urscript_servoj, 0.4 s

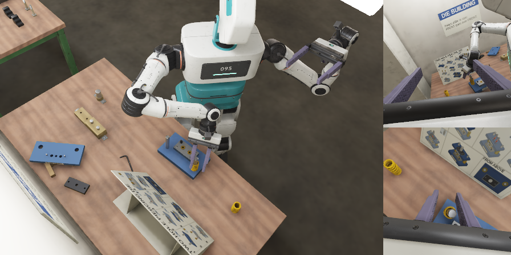R joints 106 29 -114 126 -115 86 124, 447 -147 123, 49 -21 -85, -41 -91 0, 43. L joints 30 53 51 130 -53 91 -8, 281 251 491, 51 -85 -15, -85 -47 -22, 128. Torso joints 402. Base. Camera 964 -344 1283, -52 15 -84, 16 98 7
servoj([1.8558, 0.4993, -1.9844, 2.2021, -2.0134, 1.4989, 2.1700]) # right
rq_move(169) # right
servoj([0.5160, 0.9227, 0.8968, 2.2710, -0.9213, 1.5951, -0.1352]) # left
rq_move(0) # left
set_torso([0.402])
set_base([0.000, 0.000, 0.0000])

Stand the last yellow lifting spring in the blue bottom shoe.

servoj([1.8213, 0.5094, -2.0133, 1.9497, -2.0751, 1.2142, 1.7068]) # right
rq_move(132) # right
servoj([0.5121, 0.9165, 0.8996, 2.2739, -0.9235, 1.5984, -0.1373]) # left
set_torso([0.404])
set_base([0.000, 0.000, 0.0002])
